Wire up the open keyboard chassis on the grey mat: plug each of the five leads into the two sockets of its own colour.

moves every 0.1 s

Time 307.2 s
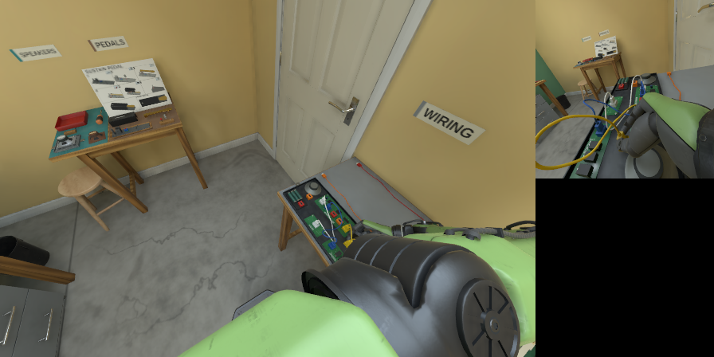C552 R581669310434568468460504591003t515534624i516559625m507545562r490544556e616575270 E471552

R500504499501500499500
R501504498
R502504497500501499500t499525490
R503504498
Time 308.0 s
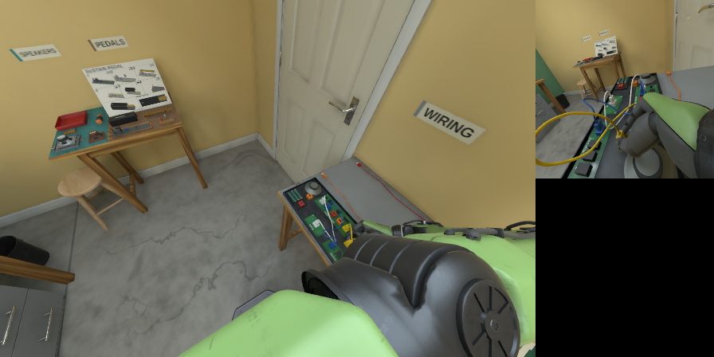C552 R581670310435569468460504592003t517535624i516559625m507545562r490544556e616576270 E471552

hold
hold
R501502499
R500501499
R500501500
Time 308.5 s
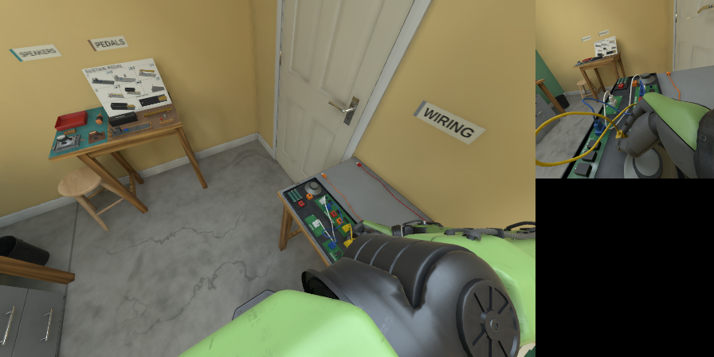C552 R581670310435569469460504592003t517534624i516559625m507545562r490544556e616576269 E471552

R500501500500500500500t500519493i503481493
Rt500506498i501494498
Rt500499500i500501500
Rt501498500i500502500
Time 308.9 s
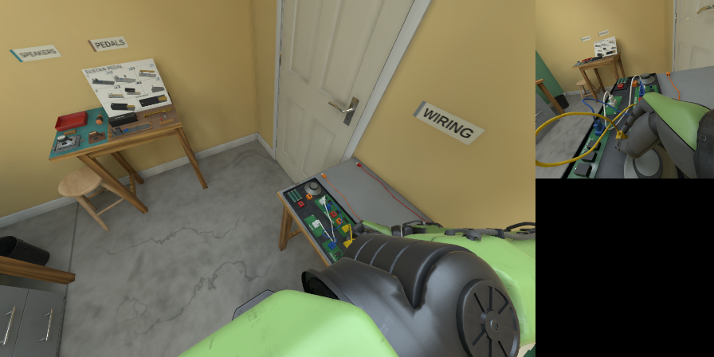C552 R581670310435569469460504592006t517532624i516561625m507545562r490544556e616576269 E471552

Rt500497500i499503500
Rt500497500i500503500
hold
Rt499498500i500502500m500500502r500498504
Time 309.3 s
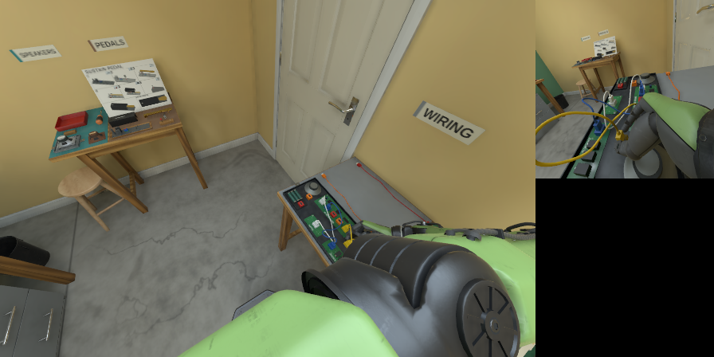C552 R581671309435569469461504592010t517529624i516564625m507545562r490544556e616576269 E471552

R500499501m500499507r500499505
R504495502499498502500t499499500i500501500m500499509r500499505
R508489504498497503500t499499500i500501500m500500505r500499505
R511484506497496504500m500501503r500499504
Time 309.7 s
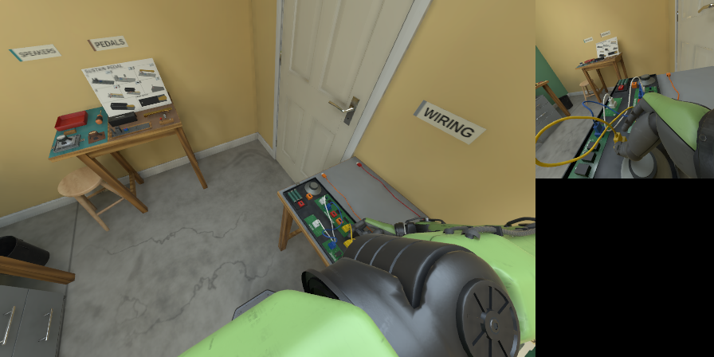C552 R583667311434567466458504590012t516528624i516566625m507544570r490541563e616575271 E471552

R512482507498497504500m500500502r500499504
R508488504499498503500
Rm499500502
hold
Rm500500502
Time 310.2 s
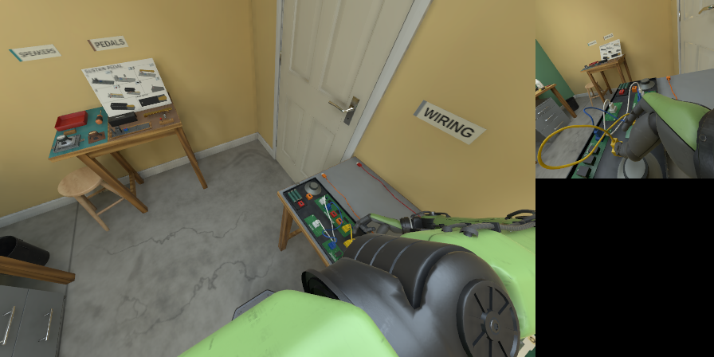C552 R586663312432564463455504589012t516528624i516566625m506544573r490541566e615573274 E471552

hold
hold
R512498511500499495500t499490500i499510500
R524495523501499489500t499487500i499512500
R533494532502499485500i500510500
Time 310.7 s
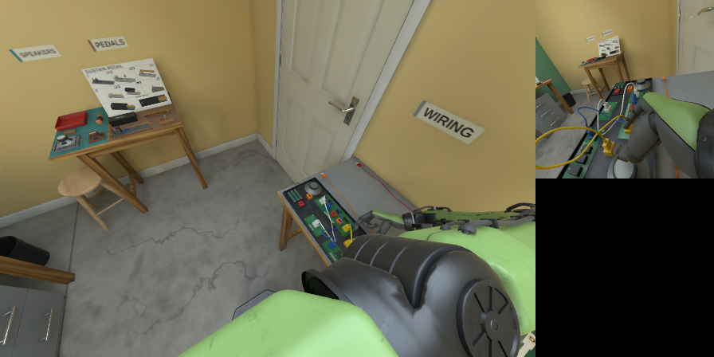C552 R591662317438569463455507589024t515520624i515574625m506544574r490541566e615571277 E471552

R537495535502499483500
R539496536503500481500
R539496536505502479500
R539497535506503478500
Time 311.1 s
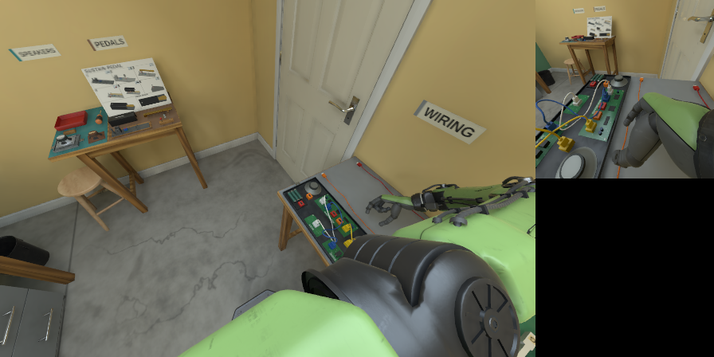C552 R608661332459585467458515590031t514515624i515578625m506544574r490541566e613565287 E471552

R539498535507503478500
R540501535508503476500
R540503535509504474500
R538504531510505473500
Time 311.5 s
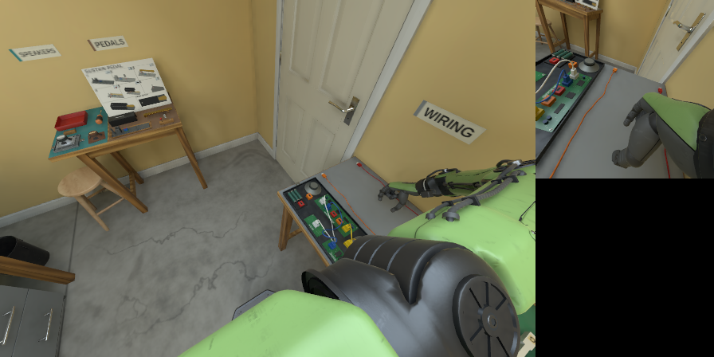C552 R626661347489597478469518593031t515515624i515578625m506544574r490541566e611561293 E471552

R535505525511505473500
R529506518510504474500
R523506513509504476500
R518506508507504477500
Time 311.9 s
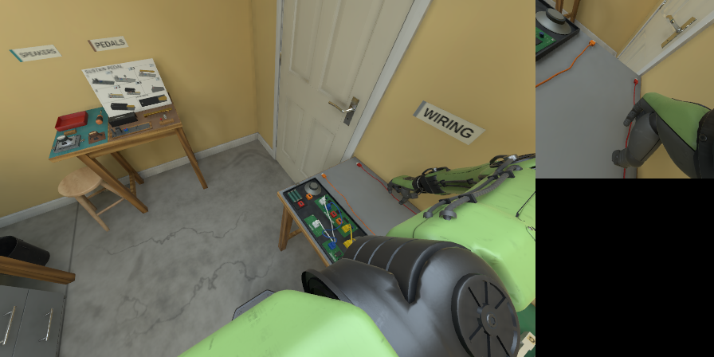C552 R641663356525596491481513597031t515515624i515578625m506544574r490541566e611560295 E471552

R514505504507504478500
R511503501507505480500
R510500497507507481500
R510498494508510482500
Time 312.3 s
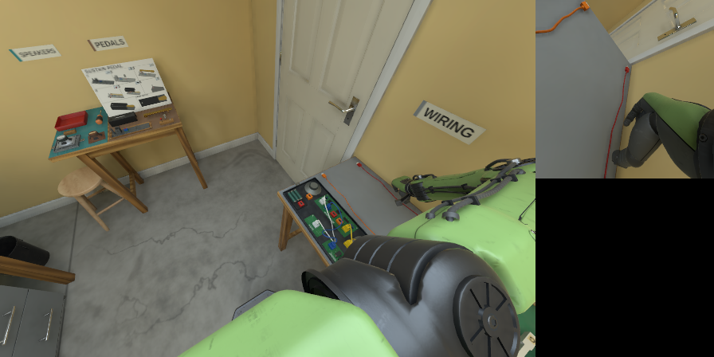C552 R647664357552585497492508599031t515515624i515578625m506544574r490541566e611561293 E471552

R510496492509513484500
R511495491508514485500
R511495491506514487500
R508497491505514489500
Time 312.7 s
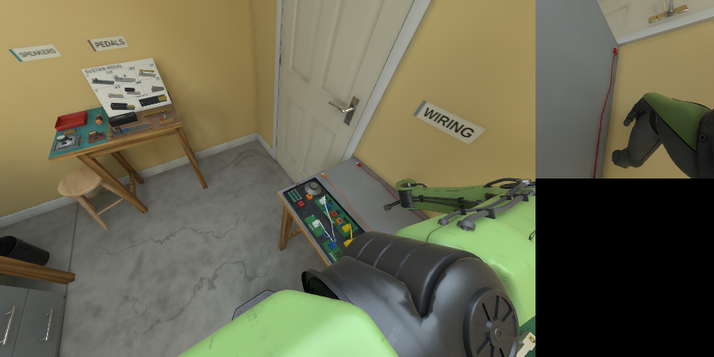C552 R652662353569573494512496599031t515515624i515578625m506544574r490541566e613569286 E471552

R504498492504515491500
R501498492503517492500
R502497492501519492500
R505496489499521492500
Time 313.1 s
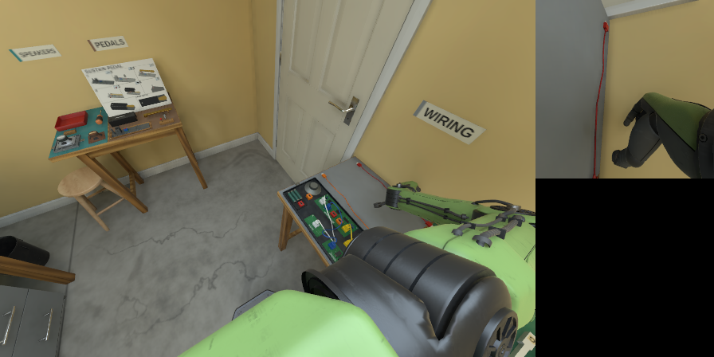C552 R654661349574564479535489593031t515515624i515578625m506544574r490541566e610582281 E471552

R509495487497523492500
R510494488496525494500
R510493489496526496500
R511493488495525499500
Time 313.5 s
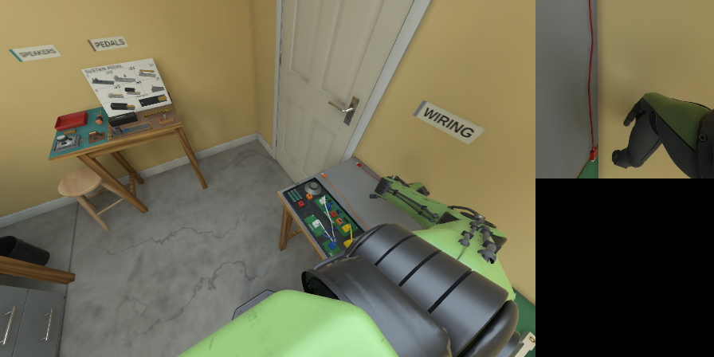C552 R658659343566556450565489575031t515515624i515578625m506544574r490541566e603594286 E471552

R513492487495524501500
R514490489496522503500
R515489491499519505500
R514491491500516506500
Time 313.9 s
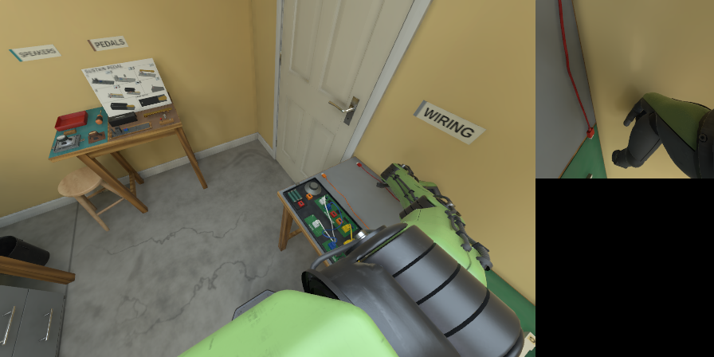C552 R663655337544555429586496550031t515515624i515578625m506544574r490541566e594596298 E471552

R512493490501512505500
R510495491502508504500
R508496493502505503500
R504498496501503501500
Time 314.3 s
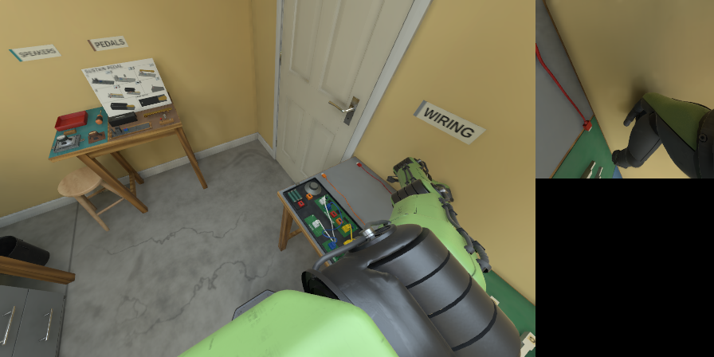C552 R666653334529559425593502538031t515515624i515578625m506544574r490541566e591592306 E471552

R501499499
R500500500
hold
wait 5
R500503500
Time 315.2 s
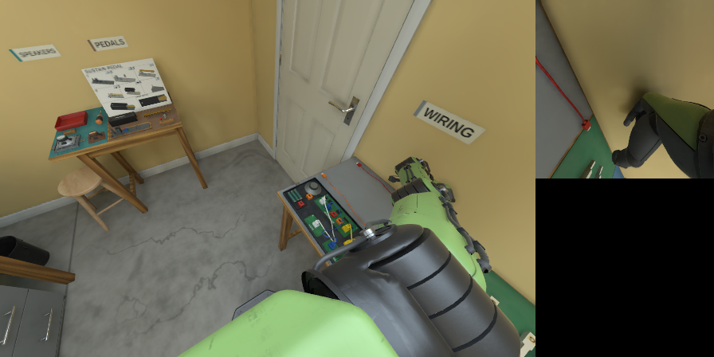C552 R667653333529559425593502537031t515515624i515578625m506544574r490541566e591592306 E471552

R500510500e500509500
R500517500e500516500
R500523501e499521500
R500524501e499523500
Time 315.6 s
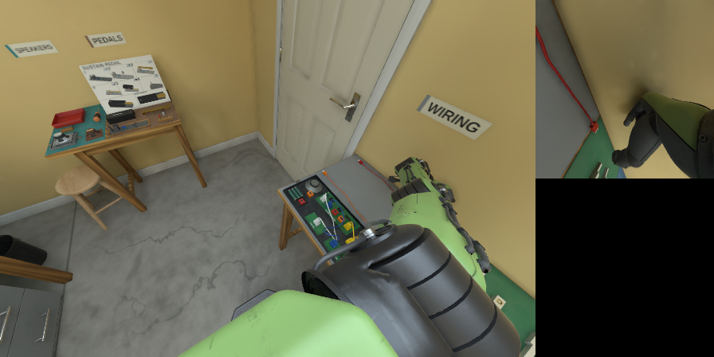C552 R667654333529559425593502537031t515515624i515578625m506544574r490541566e591592306 E471552

R500521500500500500500e500521500
R500513500e500514500
hold
hold
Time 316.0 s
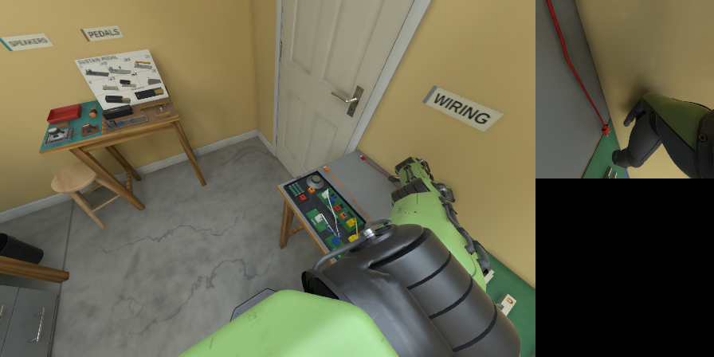C552 R667653333529559425593502537031t515515624i515578625m506544574r490541566e591592306 E471552

hold
hold
R500504500501499500500
R500507500
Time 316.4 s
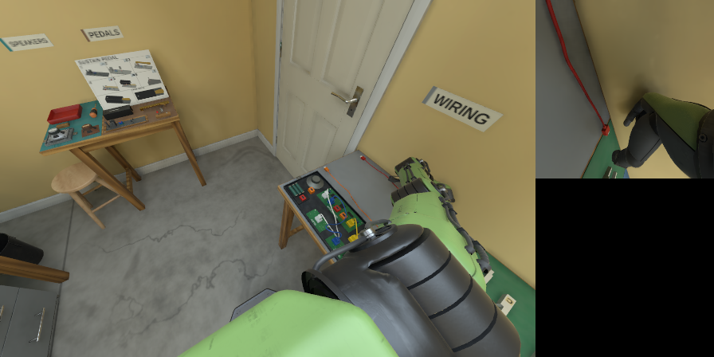C552 R667654334529560425593501538031t515515624i515578625m506544574r490541566e591592306 E471552

R499506499
hold
hold
hold
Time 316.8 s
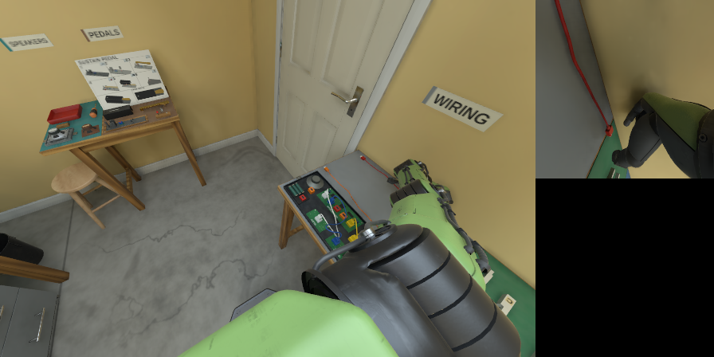C552 R667656333530560426592501538031t515515624i515578625m506544574r490541566e591593305 E471552

R501504498502500501500t501504500i500497500
R503509497503500501500t501509499i501492499m500500498r500500498
R502513496504500501500t500503500i500497500m499500500r500499500
R502514496504499501500t500498500i500502500
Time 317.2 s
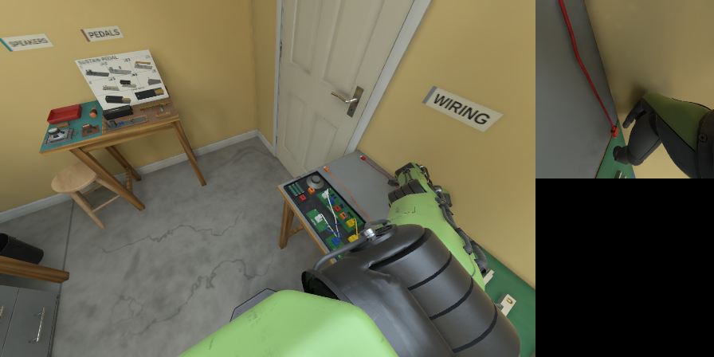C552 R668660332529564428592501538024t515520624i516574625m506544574r490540565e590593306 E471552

R501512497t500496501m500500501r500500501
R500510497502498500500i499503500
R500508498
R500505499501499500500
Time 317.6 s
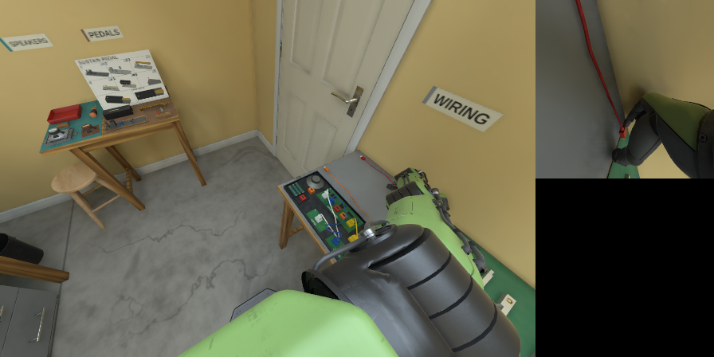C552 R668664331530565431592500540029t515517624i515577625m506544574r490540566e589595306 E471552

hold
R500501500
hold
Rt501506500i500496500
hold
Ri501495500
Rt501505500i500495500
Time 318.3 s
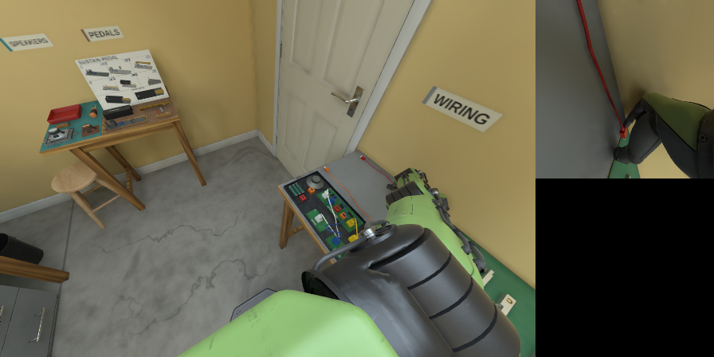C552 R668664331530566431592500540024t514520625i515575625m506544574r490540566e589595306 E471552

Rt501505500
Rt501505500i500495500
Rt501505500i500495500
Rt501506500i500495500
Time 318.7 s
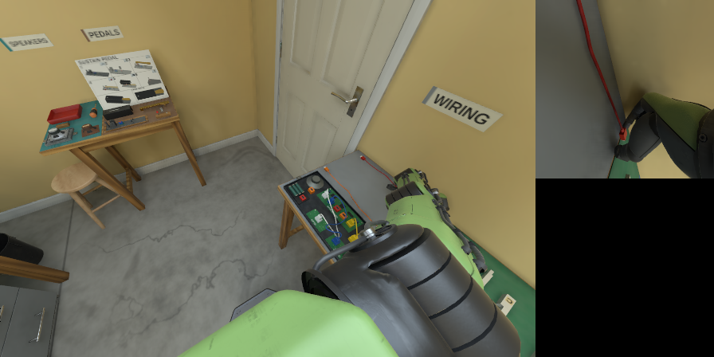C552 R668664331530566431592500540018t514524625i515571626m506544574r490540566e589595306 E471552

Rt501506500i500494500
Rt502506500i501494500
Rt502506500i501493500
Rt502507499i501492499
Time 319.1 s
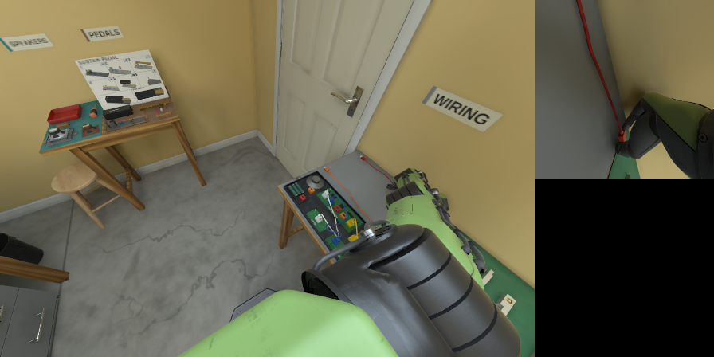C552 R668664331530566431592500540011t514529625i515566626m506544574r490540566e589595306 E471552

Rt501507499i501492499
Rt501507499i501492499
Rt501505500
Rt501504499i501493498
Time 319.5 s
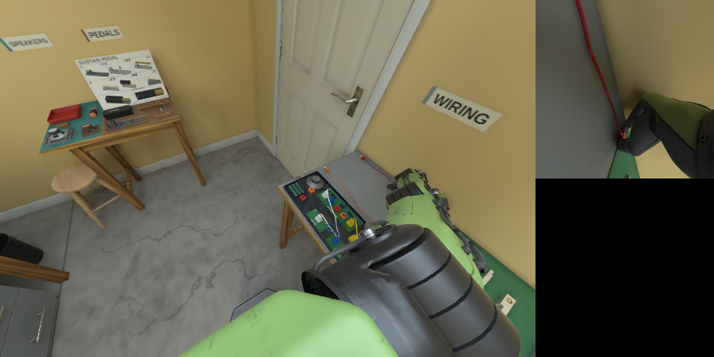C552 R668664331530566431592500540004t514534625i515563626m506544574r490540566e589595306 E471552

Rt502513495i503483494m500500497r500500498
Rt503522490i505475489r500500497
R499500501t503524490i505473488m500500497r500500497
R499497501499501500500m500500497r500500497
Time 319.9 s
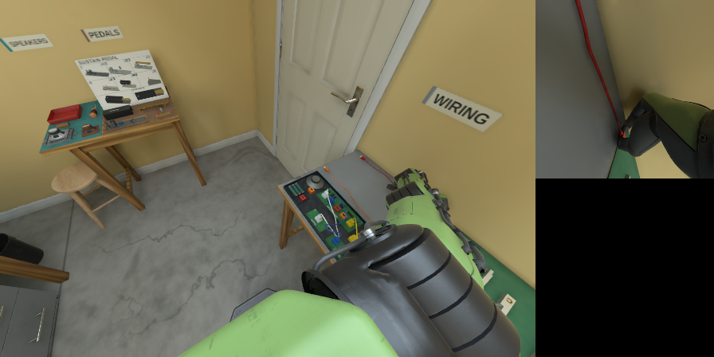C552 R668664331530566431592500540001t515536624i515561626m506544571r490540563e589595306 E471552

R499493501m500500497r500500497
R500488501498502500500t503520492i504477491m500500497r500500497
R500486500497503500500t503513496i502484495m500500497r500501497
R500487500t503510497i497488496m500500497r500501497
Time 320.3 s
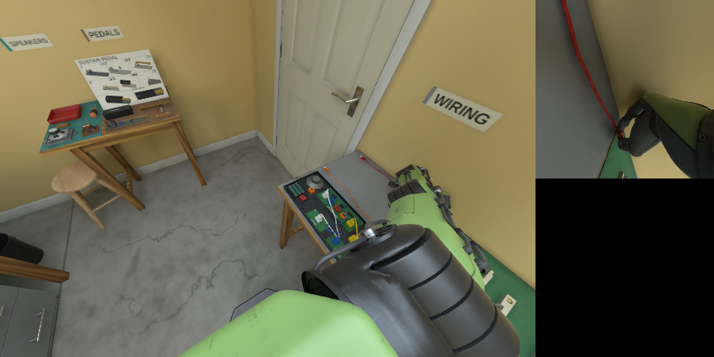C552 R668660331528564428593501537000t512536623i523559626m506544567r490541559e590593306 E471552

R500491500498502500500t506510497i494488495m500500497r500501497
R500495500t506511497i499488496m500500497r500501498
R500498500
hold
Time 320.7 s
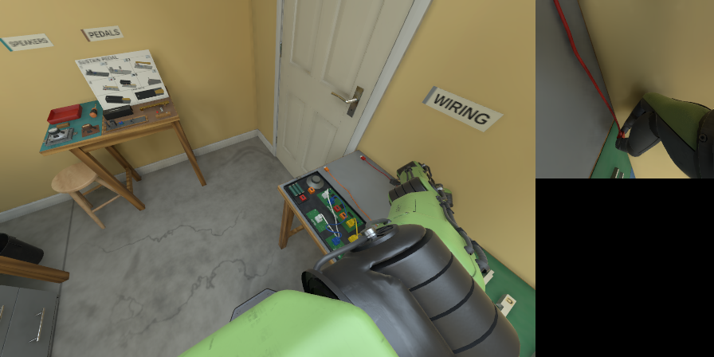C552 R668657331527562427593502536003t516534624i515560626m506544564r490542556e590592307 E471552

Rt501513496i502489496m500501499r500501499
hold
R500502500
R500506500
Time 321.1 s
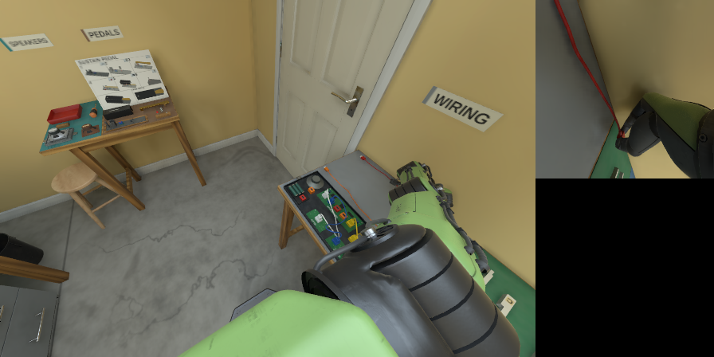C552 R668657331527562427593502536003t516534624i516560626m507545563r490543555e590592307 E471552

R500510500e500510500
R500509500e500507500
hold
hold
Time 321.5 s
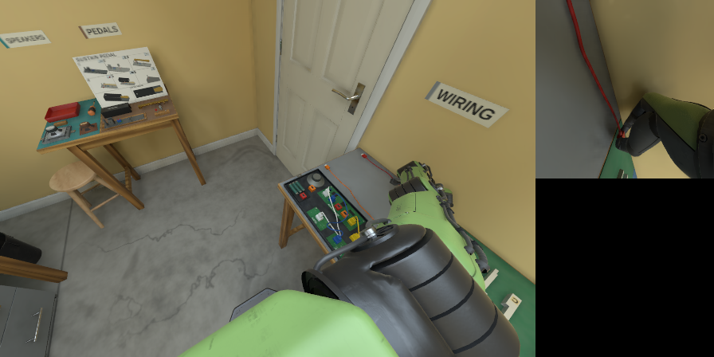C552 R668657331527562427593502536003t516534624i516560626m507545563r490543555e590592307 E471552

hold
Rt500512496
hold
R498497501499499499500
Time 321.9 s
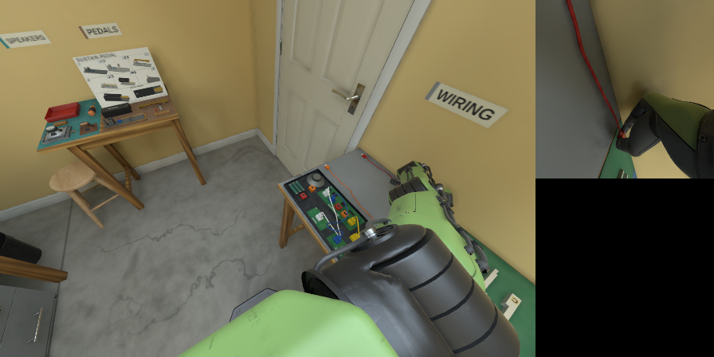C552 R668657331527562427593502536003t515535624i516561626m507545563r490543555e590592307 E471552

R494491504496499497500
R489485506493497494500
R486481508492494491500
R483479510494491491500t501513496i502487496
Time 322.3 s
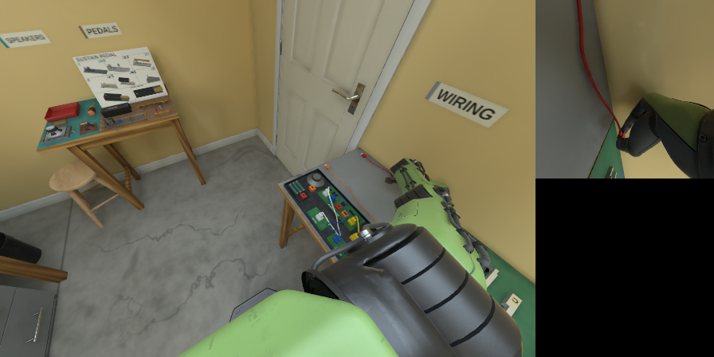C552 R665651334536554423591497541003t515535624i516561626m507545563r490543555e593594301 E471552

R482482512496486491500t501516495i502484495
R482483515497481492500t502518493i503482493
R482481517498477492500t502520492i504479492
R481479520499475492500t502523491i504477490
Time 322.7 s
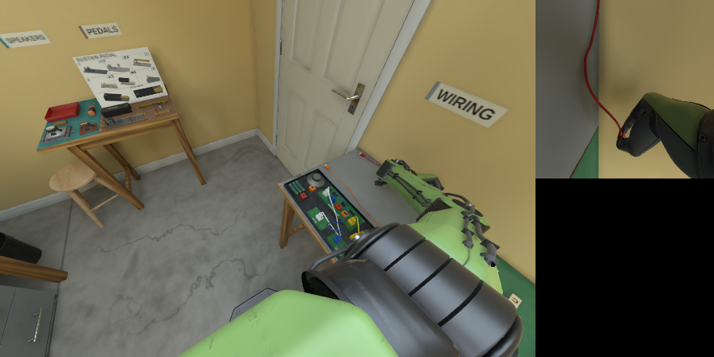C552 R658643341561543434577488563003t515535624i516560626m507545563r490543555e602591291 E471552

R480481521499472494500t503525490i504475489
R483485523498470496500
R488489524496469497500
R493493526493469498500t504523491i504477490
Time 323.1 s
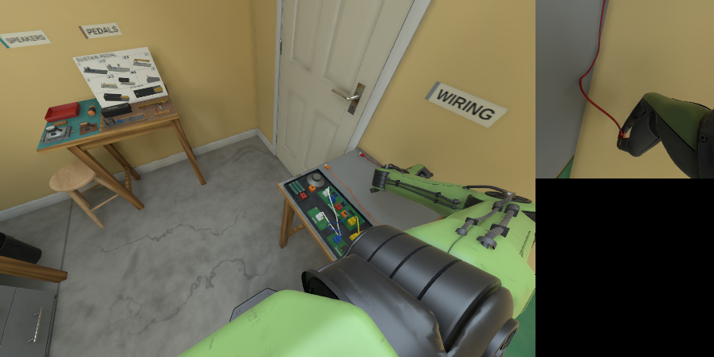C552 R652636351587536465542486590002t514535624i515560625m507545563r490543555e610575288 E471552

R496496529489470499500t504521492i504479492
R493503530488473502500i501478491
R483516529489475509500t508522491i497476489
R478525525490479515500t509520492i499478490
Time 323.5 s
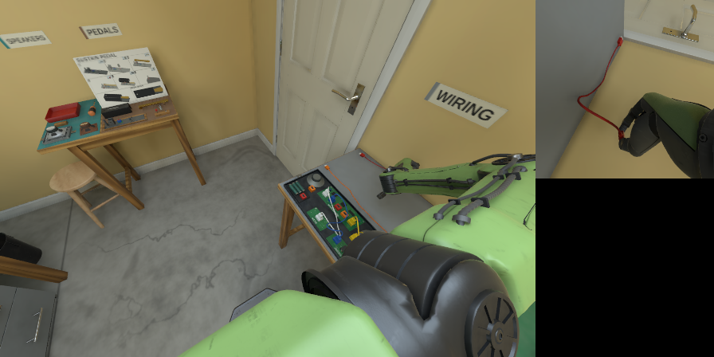C552 R649638365593537498502501600001t511537623i519560626m507545563r490543555e610560297 E471552

R482526522492483518500t510523491i501476489e494491512
R490521518494487518500t508525490
R496516515494490518500t505526489
R501511513494491517500t503526489
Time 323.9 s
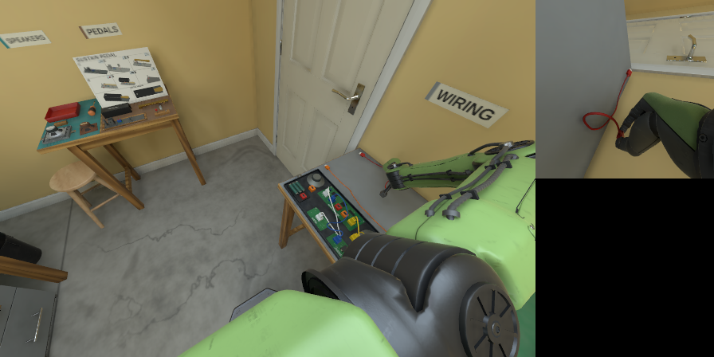C552 R643648373580559510480510598003t516535624i519560626m507545563r490543555e608557300 E471552

R504506511494492516500
R505501509494493516500t503520492i500481492
R506497506494494515500t504512496i499488496m500500499
R506494503494494514500t504513496i500488496
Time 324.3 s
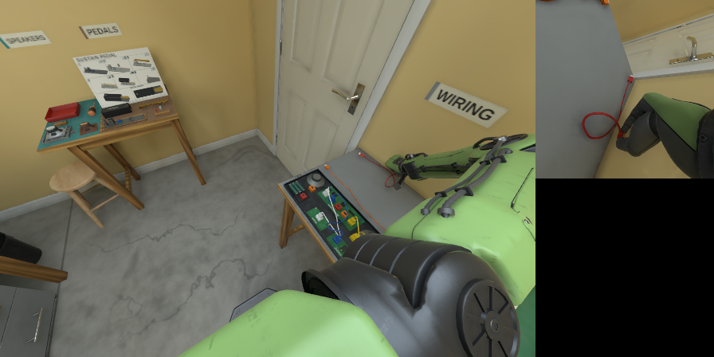C552 R645650377563577512468512594003t516535624i516560625m507545563r490543555e607556302 E471552

R506491500493494514500t503516494i502486495
R505487498493494514500t502518493i503482493
R503484495493495514500t502521492i504480492m500500501
R500482493492495514500t501523491i504477491
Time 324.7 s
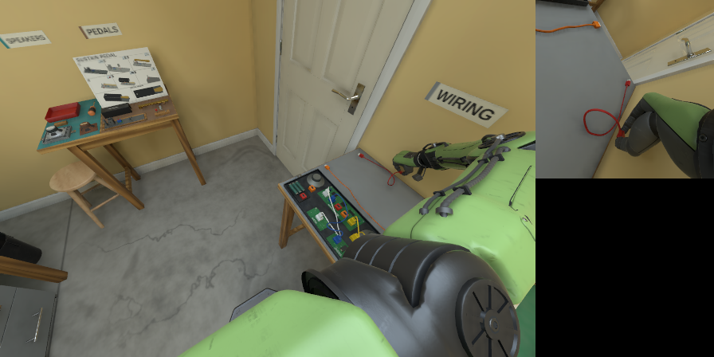C552 R646646376545589508457514589003t518535624i516560626m507545562r490543555e606555303 E471552

R496480491491494515500t501522491i503478491
R491479489490493515500t501518494i502482494
R485479486489493515500t502520492i504480492
R479478484488492516500t501522491i504477491
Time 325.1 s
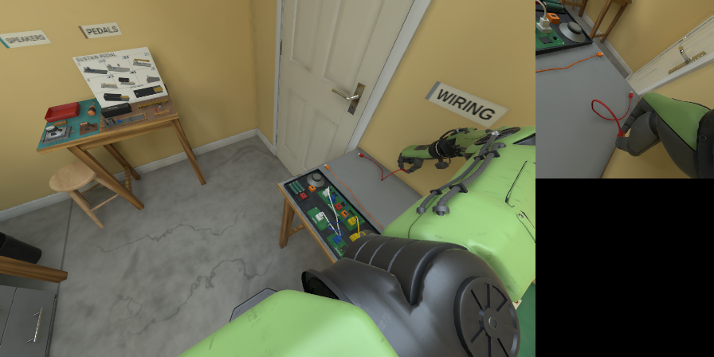C552 R642637372525597498446515583002t517536624i516561626m507545563r490543555e605554305 E471552

R473476483486491516500t502524490i505474489
R468475481485491517500
R462478477483491519500t502524490
R458484474483492520500i505475489
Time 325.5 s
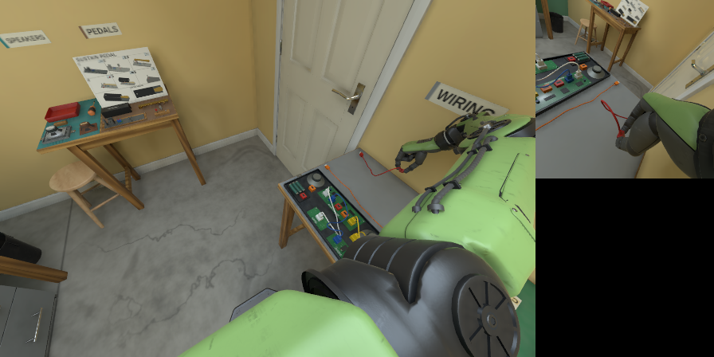C552 R629627363501598479432516571002t517536624i515560626m507545563r490543555e603552308 E471552

R457490471483495522500
R456497471484498522500
R454507474486502522500
R453517479490505520500
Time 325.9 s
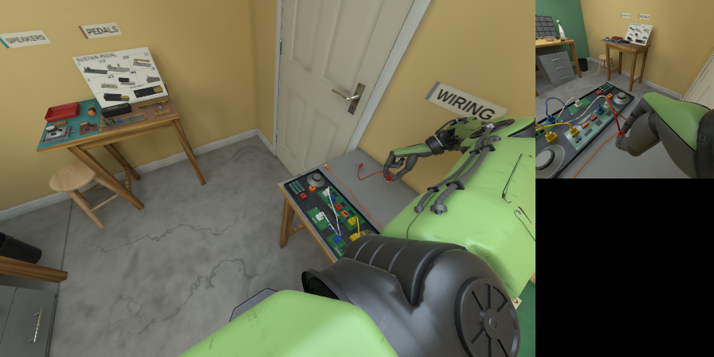C552 R610625351473587458425509566002t517536624i515560626m507545563r490543555e604553306 E471552

R454525485494508517500
R456529489496511513500
R459532492498513510500t501524490
R464531493500514508500
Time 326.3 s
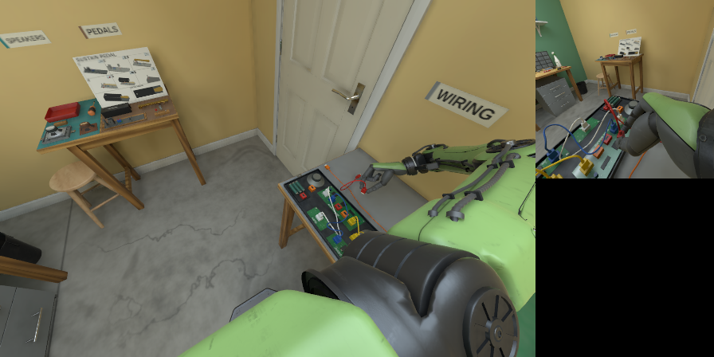C552 R590637346450576458434499575002t516536624i515560626m507545563r490543555e608558299 E471552

R471528495500513505500
R480524497501510502500
R490519499502507499500
R498514500502504498500t501523491i505476490
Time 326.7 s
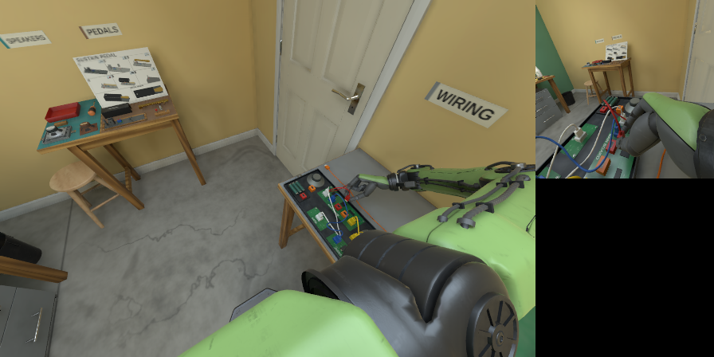C552 R581647345442574466446496584002t516536624i515560626m507545563r490543555e611564292 E471552

R501507500501502498500t500515495i503483494m500500499
Rt499511497i502488496
R500500500t500511497
Rt501512496
